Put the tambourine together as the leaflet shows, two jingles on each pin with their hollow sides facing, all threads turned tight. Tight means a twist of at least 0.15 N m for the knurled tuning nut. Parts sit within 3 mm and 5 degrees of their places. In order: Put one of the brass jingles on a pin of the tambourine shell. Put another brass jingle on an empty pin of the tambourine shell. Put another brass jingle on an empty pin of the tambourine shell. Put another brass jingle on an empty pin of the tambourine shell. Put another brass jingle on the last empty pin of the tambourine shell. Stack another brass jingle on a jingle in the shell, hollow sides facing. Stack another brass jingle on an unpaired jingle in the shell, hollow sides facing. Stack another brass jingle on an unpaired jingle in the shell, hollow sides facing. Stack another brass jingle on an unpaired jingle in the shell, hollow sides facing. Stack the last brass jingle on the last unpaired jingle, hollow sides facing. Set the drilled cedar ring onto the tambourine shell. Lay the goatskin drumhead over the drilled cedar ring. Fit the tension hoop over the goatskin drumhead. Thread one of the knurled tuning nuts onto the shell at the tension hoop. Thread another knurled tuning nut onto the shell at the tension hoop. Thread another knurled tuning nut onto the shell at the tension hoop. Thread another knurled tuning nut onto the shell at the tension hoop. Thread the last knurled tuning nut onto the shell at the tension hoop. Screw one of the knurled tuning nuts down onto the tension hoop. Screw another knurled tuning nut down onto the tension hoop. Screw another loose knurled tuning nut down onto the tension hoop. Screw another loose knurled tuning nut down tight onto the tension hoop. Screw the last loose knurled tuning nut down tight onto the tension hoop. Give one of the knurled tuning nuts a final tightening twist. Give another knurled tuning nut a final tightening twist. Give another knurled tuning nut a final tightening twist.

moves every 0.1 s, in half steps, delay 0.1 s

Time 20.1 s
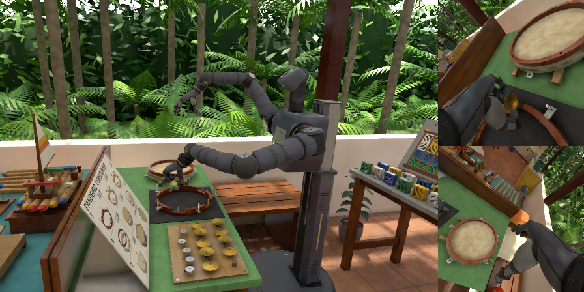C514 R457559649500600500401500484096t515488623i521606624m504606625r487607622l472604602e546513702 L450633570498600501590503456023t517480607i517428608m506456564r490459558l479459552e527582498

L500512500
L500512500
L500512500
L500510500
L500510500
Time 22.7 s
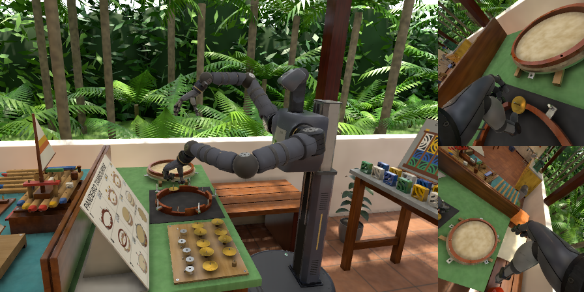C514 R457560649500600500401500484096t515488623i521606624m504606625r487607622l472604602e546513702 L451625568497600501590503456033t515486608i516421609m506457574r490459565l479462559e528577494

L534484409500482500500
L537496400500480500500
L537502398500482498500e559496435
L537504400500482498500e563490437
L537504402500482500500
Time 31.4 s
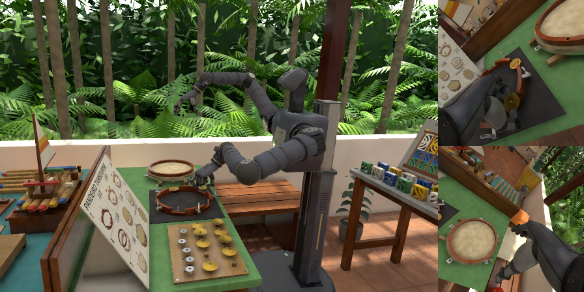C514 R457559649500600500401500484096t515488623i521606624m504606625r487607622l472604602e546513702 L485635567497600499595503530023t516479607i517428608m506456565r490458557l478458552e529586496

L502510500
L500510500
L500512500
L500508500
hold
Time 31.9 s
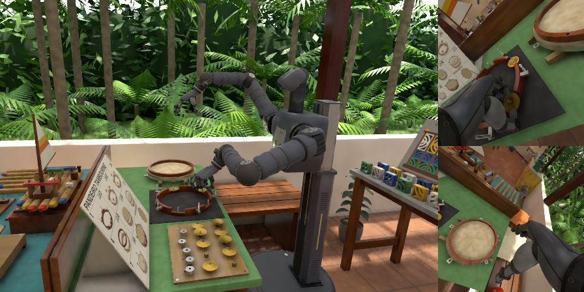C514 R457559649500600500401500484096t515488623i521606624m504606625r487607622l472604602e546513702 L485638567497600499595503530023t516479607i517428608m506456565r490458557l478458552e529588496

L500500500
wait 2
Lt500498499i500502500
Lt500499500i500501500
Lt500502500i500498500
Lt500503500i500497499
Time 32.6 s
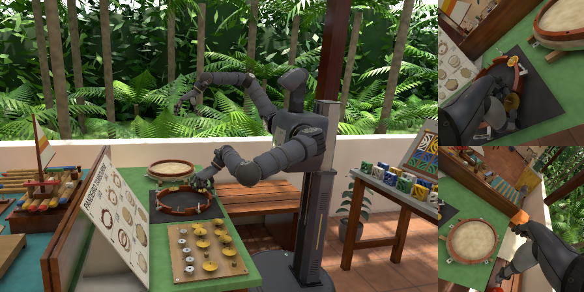C514 R457559649500600500401500484096t515488623i521606624m504606625r487607622l472604602e546513702 L485638567497600499595503530023t516479607i517428608m506456565r490458557l478458552e530588496

Lt499505500i499495499
Lt499505501i499494501m500501505r500500502l500501503
Lm500500506r500503504
Lm500500506r500502506l501502505
Lt500500501m500500505
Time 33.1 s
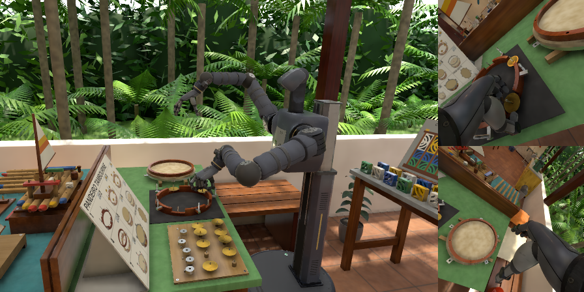C514 R457559649500600500401500484096t515488623i521606624m504606625r487607622l472604602e546513702 L485638567497600499595503530032t515485608i516421609m506456569r490459560l478459554e530588496

Lr500499503l501501503
L500490500r500500502l500500502
L500472500r500500502
L502446496
L504422490e497458488
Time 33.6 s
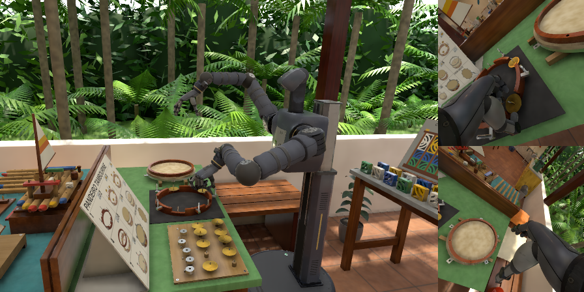C514 R457559649500600500401500484096t515488623i521606624m504606625r487607622l472604602e546513702 L485636567497600499595503530032t515485609i516420609m506456574r490460565l478461559e529587496

L508426466500502500500e512454466
L517454433500504498500
L522482407500506498500
L525496397500508500500
L527504397500506500500
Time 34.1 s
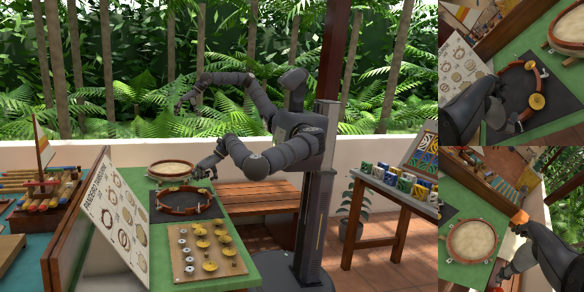C514 R457560649500600500401500484096t515488623i521606624m504606625r487607622l472604602e546513703 L488621554498600500596503528032t515485609i516420609m506456574r490460566l478461559e537578483

L525504399500506500500e598486422
L525502399500506500500e605480429
L525502397500506500500e611480439
L525502397500506500500
L525504397500506500500
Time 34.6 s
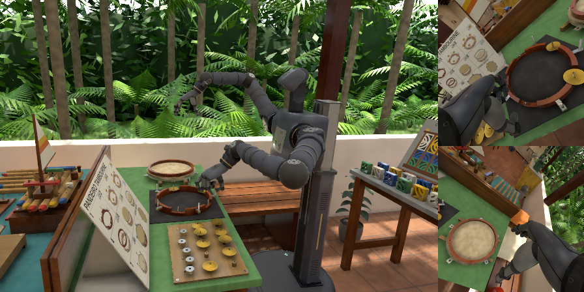C514 R457559649500600500401500484096t515488623i521606624m504606625r487607622l472604602e546513703 L495622526497600500598503522032t515485609i516420609m506456574r490460566l478461559e565575462

L525504399500506500500
L525502399500506500500
L525502399500506500500
L525504397500506500500
L525502397500506500500
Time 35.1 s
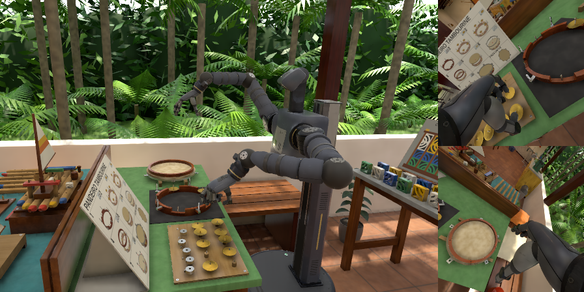C514 R457559649500600500401500484096t515488623i521606624m504606625r487607622l472604602e546513703 L502623498497600500599503516032t515485609i516420609m506456574r490460566l478461559e594570455

L525502397500506500500
L525510403498506500500
L522524413498506500500
L515540437500506500500
L507554468
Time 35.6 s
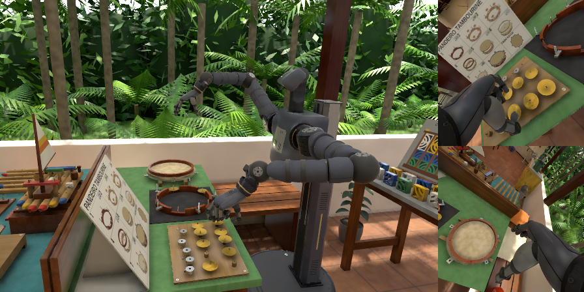C514 R458559649500600500401500484096t515488623i521606624m504606625r487607622l472604602e546513703 L508626471497600500599503510032t515485609i516420609m506456574r490460566l478461559e611565456

L502554490
L500542500
L500524502
L502510500
L500504500
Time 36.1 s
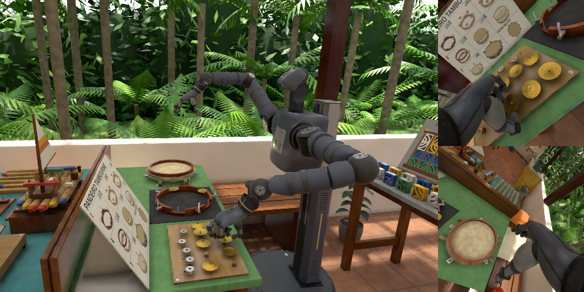C514 R457559649500600500401500484096t515488623i521606624m504606625r487607622l472604602e546513702 L509637467497600500600503508032t515485609i516420609m506456574r490460566l478461559e610566456

L500500500
hold
hold
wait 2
L500500500t501492498i501509499
Lt502488498i502512499
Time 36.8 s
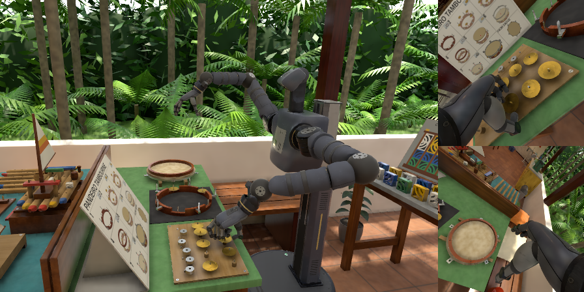C514 R458559649500600500401500484096t515488623i521606624m504606625r487607622l472604602e546513702 L509638467497600500600503509032t515485609i516420609m506456574r490460566l478461559e610566456

hold
Lt500498499i500501499
Lt500500499i500504498m500500499r500500499
Lt500499498i501505497m500500497r500500497l501500497
Li501505498
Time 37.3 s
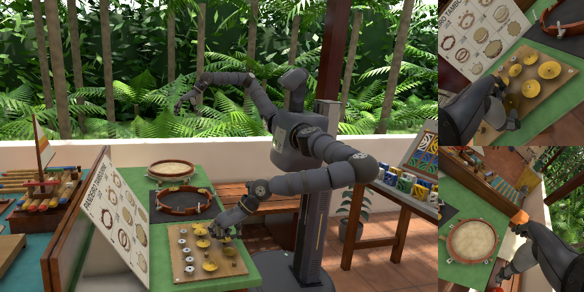C514 R458559649500600500401500484096t515488623i521606624m504606625r487607622l472604602e546513702 L509638467497600500600503509023t516480607i516427608m506456574r490460566l478461559e610566456

Lt500496499i501506499m500500497r500500497
Lm500500497r500500497l500500498
hold
Lm500500497r500500497l500499498
L500494500
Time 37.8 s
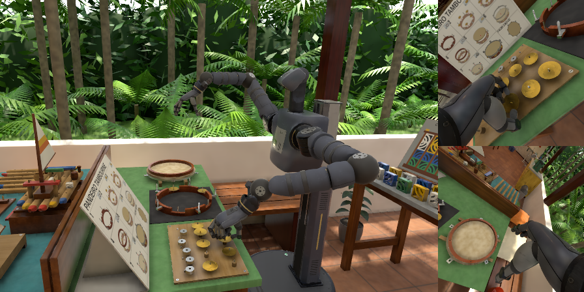C514 R458559649500600500401500484096t515488623i521606624m504606625r487607622l472604602e546513702 L509638467497600500600503509023t517480607i517428608m506456569r490460561l479461555e610566456

L500482500m500500497r500499498l500499498
L500462500
L500438500
L483430515m500499499r499499499l500499499
L458440542
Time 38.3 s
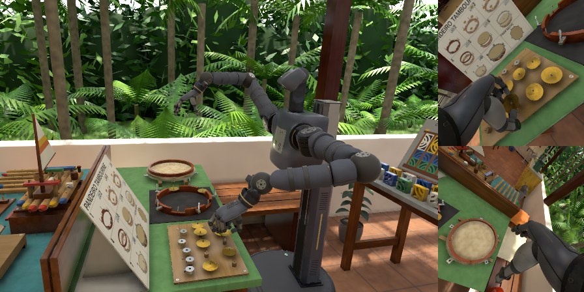C514 R457559649500600500401500484096t515488623i521606624m504606625r487607622l472604602e546513702 L509630467497600500600503509023t517480607i517428608m506456565r490459558l478459553e612565456

L435462563
L425486573
L420498576e396520499
L420500578e394514507
L420498578e393512515
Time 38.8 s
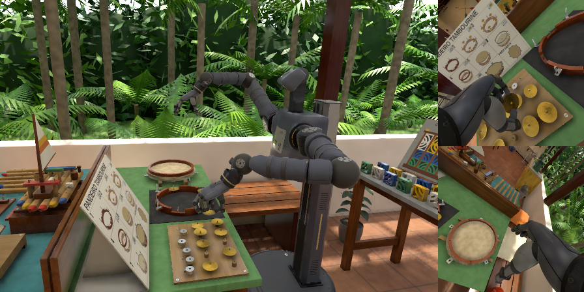C514 R457560649500600500401500484096t515488623i521606624m504606625r487607622l472604602e546513702 L493621483498600500600502509023t517480607i517428608m506455564r490459558l478458552e593569455

L420500578
L418500580
L420500578
L420500578
L420500578e406504552
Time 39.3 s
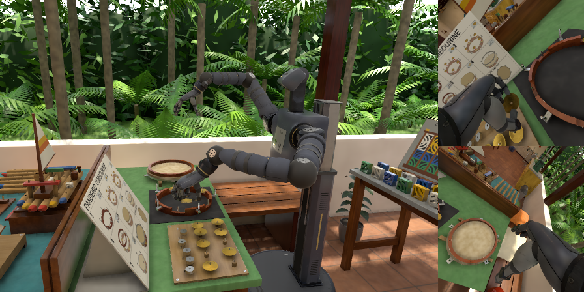C514 R457559649500600500401500484096t515488623i521606624m504606625r487607622l472604602e546513702 L471621505498600500600502508023t517480607i517428608m506455564r490459558l478458552e564573462

L420500578
L420498578
L422500578
L422500578
L433512567
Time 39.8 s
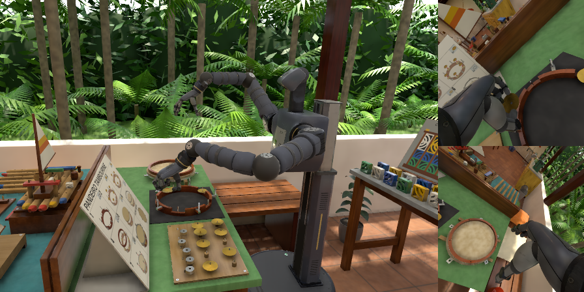C514 R457559649500600500401500484096t515488623i521606624m504606625r487607622l472604602e546513702 L446621528498600500600502509023t517480607i517428608m506455564r490459558l478458552e535575484

L450534548e455508558
L471546527e476518537
L488540509e493520516
L500528500
L502512498
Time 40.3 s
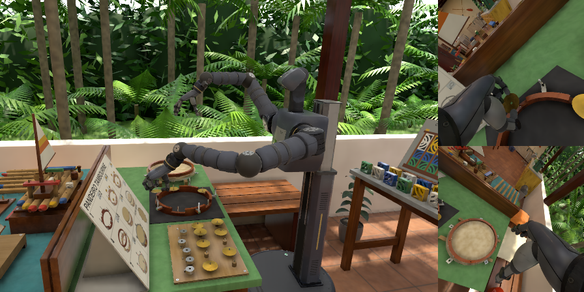C514 R457559649500600500401500484096t515488623i521606624m504606625r487607622l472604602e546513702 L437629538498600500600502508023t517480607i517428608m506455564r490459558l478458552e529578493

hold
L500502500
hold
hold
hold
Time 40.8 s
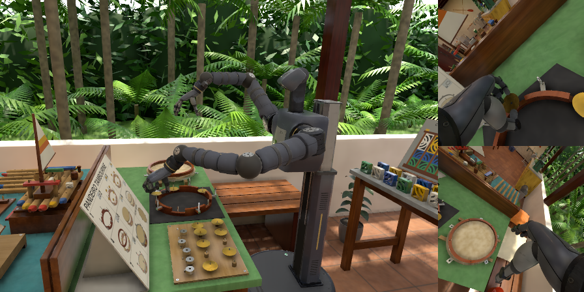C514 R457559649500600500401500484096t515488623i521606624m504606625r487607622l472604602e546513702 L437631538497600500600503509023t517480607i517428608m506455564r490459558l478458552e529579493

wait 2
L500500504
L500502506
hold
L500504500
L500508500
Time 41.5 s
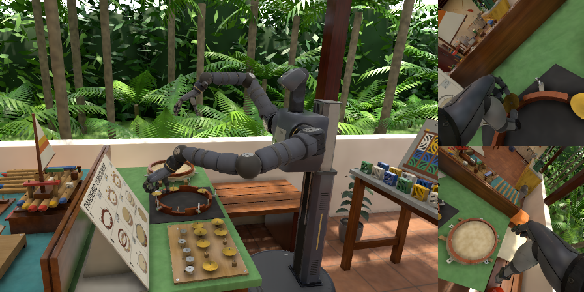C514 R457559649500600500401500484096t515488623i521606624m504606625r487607622l472604602e546513702 L437631539497600500600503509023t517480607i517428608m506455564r490459558l478458552e529579494

L500510500
L500510500
L500510500
L500510500
L500510500
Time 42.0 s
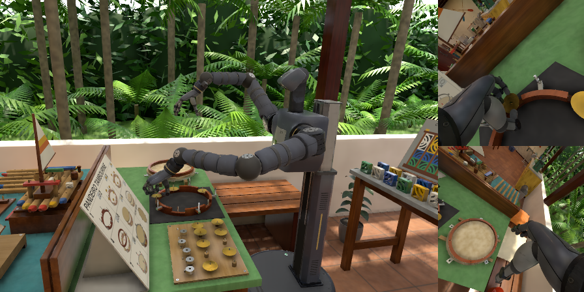C514 R457559649500600500401500484096t515488623i521606624m504606625r487607622l472604602e546513702 L437634539497600500600503509023t517480607i517428608m506455564r490459558l478458552e529581494

L502510500
L502510500
L500510500
L500510500
L500510500
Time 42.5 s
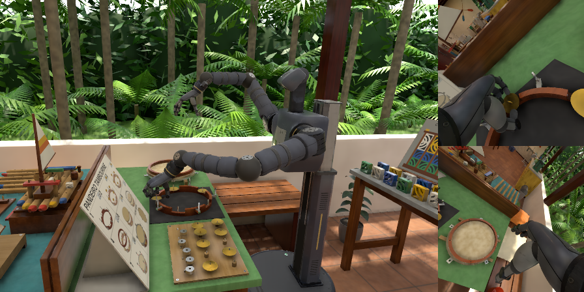C514 R457559649500600500401500484096t515488623i521606624m504606625r487607622l472604602e546513702 L437637539497600500600503509023t517480607i517428608m506455564r490459558l478458552e529582494

L500508500
hold
hold
hold
Lt499498500i500503499
Lt499500500i500501500
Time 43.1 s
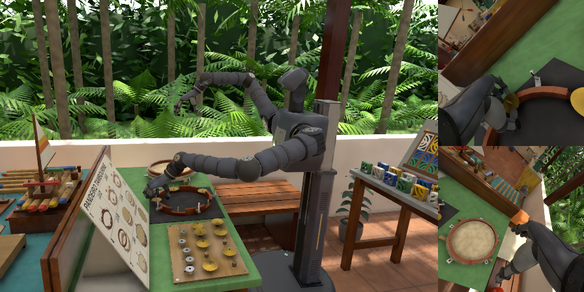C514 R457559649500600500401500484096t515488623i521606624m504606625r487607622l472604602e546513702 L437638539497600500600503509023t517480607i517428608m506455564r490459558l478458552e529583495

L500500500t500502500i500498500
Lt500503500i500497500
Lt500504500i500495500
Lt500504501i499494501m500501505r500502503l501502503
Lm500501507r501503504l500501503
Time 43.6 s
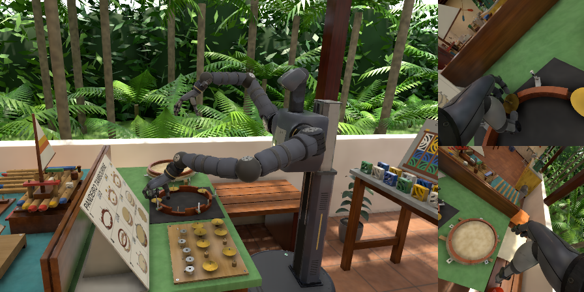C514 R457559649500600500401500484096t515488623i521606624m504606625r487607622l472604602e546513702 L437638539497600500600503509029t516484607i517424609m506455565r490459558l478458552e529583495

Lm500501507r500501506l501503503
Lm500500505r500499504l501502503
Lr500499503l501501503
L500490500
L500470500m500500501r500500502
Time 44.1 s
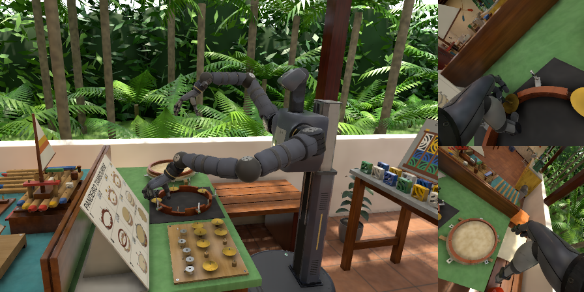C514 R457559649500600500401500484096t515488623i521606624m504606625r487607622l472604602e546513702 L437638539497600500600503509032t516486608i516421609m506456574r490460565l479461558e529583495

L502444496l500500501
L508422492l500500501e503456482
L523426473
L545454446
L562484425
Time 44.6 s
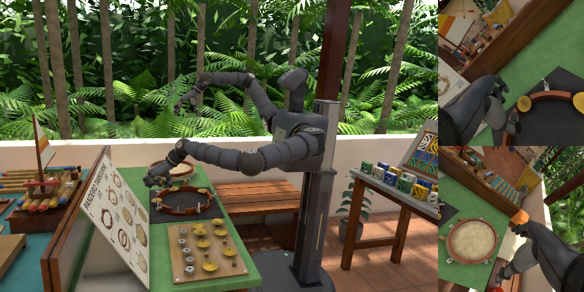C514 R457560650500600500401500484096t515488623i521606624m504606625r487607622l472604602e546513702 L440622535497600500600503509032t516486608i516421609m506457574r490460566l479461559e531575490

L568498417
L568504417
L566504419
L566504421e579492444
L568504419e580488450
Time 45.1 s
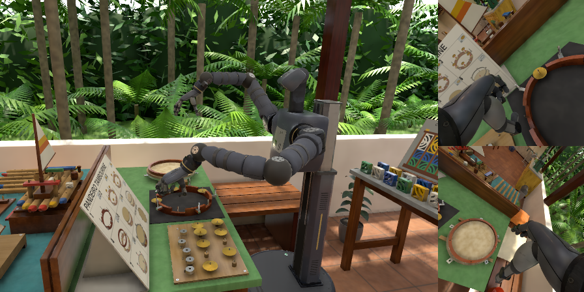C514 R457559649500600500401500484096t515488623i521606624m504606625r487607622l472604602e546513702 L458622512497600500600503509032t516486608i516421609m506457574r490460566l479461559e550575471

L568504417e586490454
L566504419e588490460
L566504419
L568504419
L564510423
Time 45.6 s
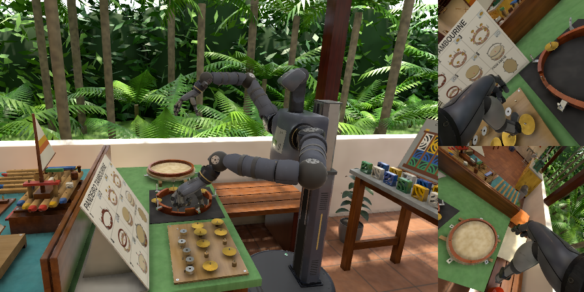C514 R457559649500600500401500484096t515488623i521606624m504606625r487607622l472604602e546513702 L479623488497600500600503509032t516486608i516421609m506457574r490460566l479461559e579572457

L557524431
L540540450
L521554475
L506554492
L500542498
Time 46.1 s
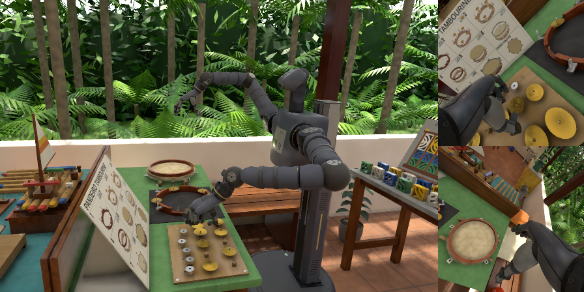C514 R458559649500600500401500484096t515488623i521606624m504606625r487607622l472604602e546513702 L488633476497600500600503509032t516486608i516421609m506457574r490460566l479461559e590572455

L500524500
L500510502
L500504500
hold
hold
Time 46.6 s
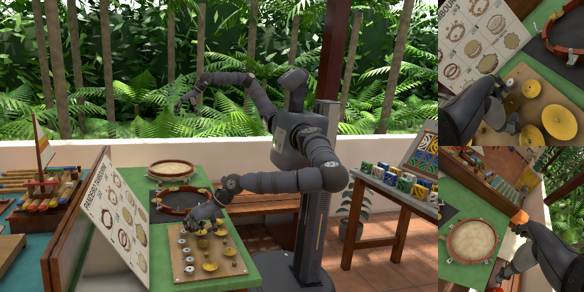C514 R458559649500600500401500484096t515488623i521606624m504606625r487607622l472604602e546513702 L488638476497600500600503509032t516486608i516421609m506457574r490460566l479461559e589573456

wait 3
L500500502t501491498i501508498
Lt501488498i501511498
L502500502i501510499
Lt499499500i500501500
Lt499500499i500503498m500500499r500500499
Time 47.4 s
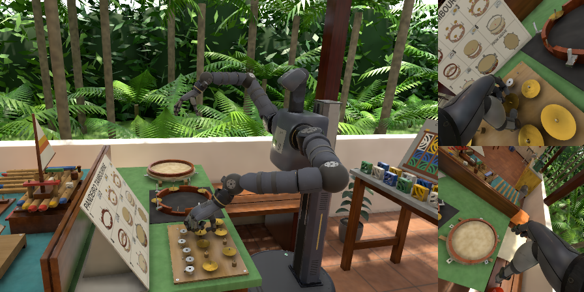C514 R458559649500600500401500484096t515488623i521606624m504606625r487607622l472604602e546513702 L488638477497600500600503509022t517479607i516427609m506457574r490460566l479461559e589573456

Lt500499498i501505497m500500497r500500497l501499498
hold
L500490500t501496499i501505499m500500497r500500497l501500497
L500476500t500496499m500500497r500500497l500500498
L500454500
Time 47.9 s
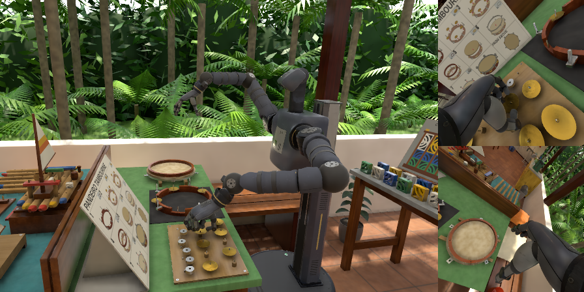C514 R457559649500600500401500484096t515488623i521606624m504606625r487607622l472604602e546513702 L488636477497600500600503509023t517480607i517428608m506456571r490460563l479461556e589573456

L500438506m500500497r500500497l500500498
L503434530
L505442558m500500497r500499498l500499498
L508466582e476494503
L509488599e466498504
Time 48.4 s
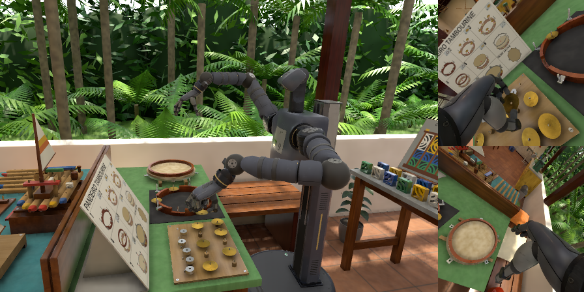C514 R458559649500600500401500484096t515488623i521606624m504606625r487607622l472604602e546513702 L489621485497600500600503509023t517480607i517428608m506456566r490460559l479460553e589571455

L509498605m500499499r500499499l500499499
L509500605
L509500605
L509502607i501506498r499499499
L509504605
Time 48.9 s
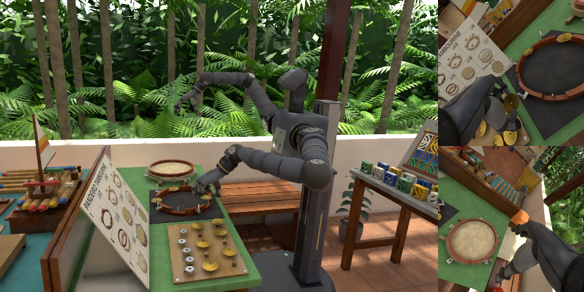C514 R458559649500600500401500484096t515488623i521606624m504606625r487607622l472604602e546513702 L491621514497600500600503509023t517480607i517428608m506455565r490459558l478459552e577572458

L510508597e427512529
L507526572
L504542546
L503542522
L502532504
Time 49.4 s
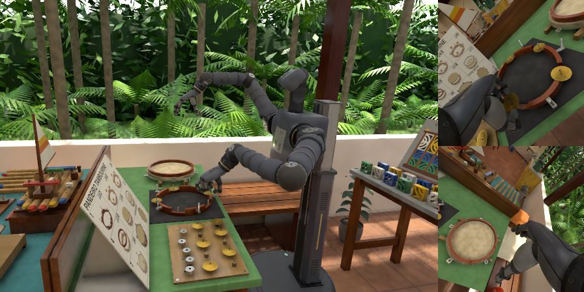C514 R457559649500600500401500484096t515488623i521606624m504606625r487607622l472604602e546513702 L493627534497600500600503509023t517480607i517428608m506455565r490458557l478459552e560578465

L500518500
L500506500
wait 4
L500500500
hold
hold
hold
L500502500
L500506500
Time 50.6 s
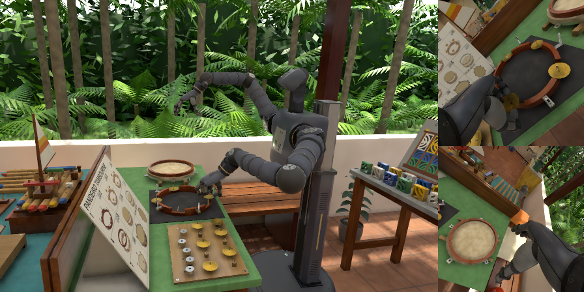C514 R457559649500600500401500484096t515488623i521606624m504606625r487607622l472604602e546513702 L493631534497600500600503509023t517480607i517428608m506455565r490458557l478459552e560580465

L500510500
L500510500
L502510500
L502510500
L502512500
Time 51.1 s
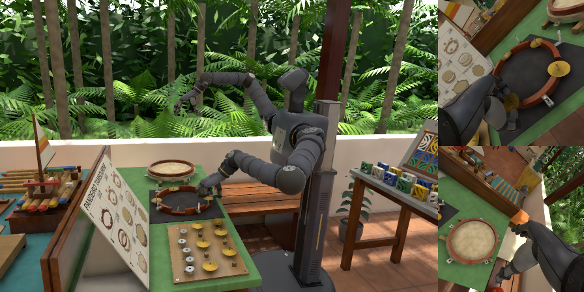C514 R457559649500600500401500484096t515488623i521606624m504606625r487607622l472604602e546513702 L493633534497600500600503509023t517480607i517428608m506455565r490458557l478459552e560581465

L500512502
L500510502
L502510500
L502512500
L500512500
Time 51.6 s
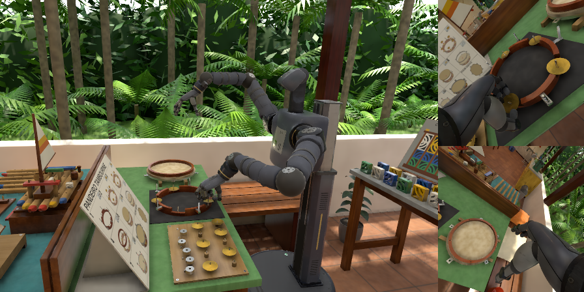C514 R457559649500600500401500484096t515488623i521606624m504606625r487607622l472604602e546513702 L493636534497600500600503509023t517480607i517428608m506455565r490458557l478459552e560582466

L500510500
L500506500
hold
L500500500
hold
hold
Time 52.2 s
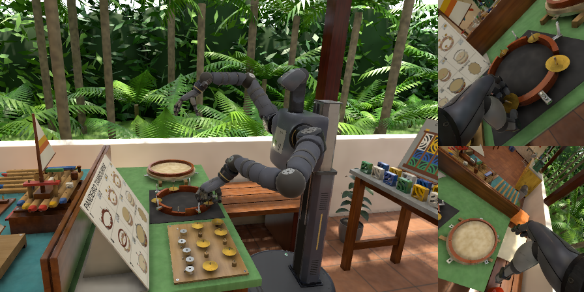C514 R457559649500600500401500484096t515488623i521606624m504606625r487607622l472604602e546513702 L493638534497600500600503509023t517480607i517428608m506455565r490458557l478459552e560584466

Lt500498500i500503499
Lt499500500i500501500
Lt500502500i500498500
Lt499503500i500497500
Lt499505501i499494500m500500501r500500501l500500501
Lt499504501i499494501m500501505r500502503l501502503
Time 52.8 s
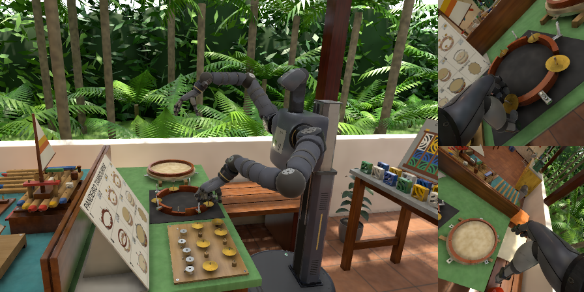C514 R457559649500600500401500484096t515488623i521606624m504606625r487607622l472604602e546513702 L493638534497600500600503509027t516482607i517426608m506455565r490458558l478459552e560584466

Lm500501507r501503504
Lm500500506r501502504l500500502
Lm500500504r500500502l500500502
Lr500500502
L500490500r500500502l500500502
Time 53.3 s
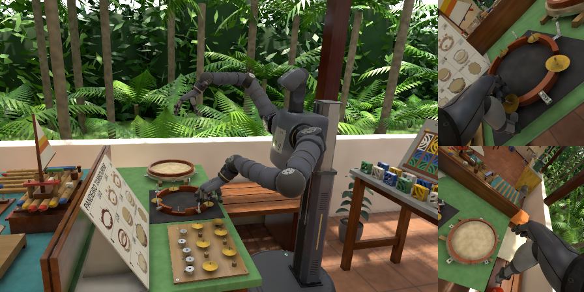C514 R457559649500600500401500484096t515488623i521606624m504606625r487607622l472604602e546513702 L493638534497600500600503509032t515486608i516421609m506456573r490460563l478460556e560584466

L500470500m500500501r500500502l500500502
L502444496e500468494
L505422486r500499501l500500501e509458488
L507428468500490500500r500499501l501500501e519462485
L515460445500476500500
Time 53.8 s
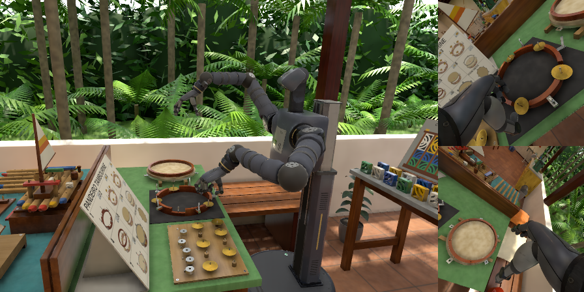C514 R457560649500600500401500484096t515488623i521606624m504606625r487607622l472604602e546513702 L494625532497600500599503510032t515486608i516421609m506457574r490460565l478460558e561578464

L520488423500466500500
L522502409500462498500
L525508403500462498500
L525508401500462500500
L522514411500466500500
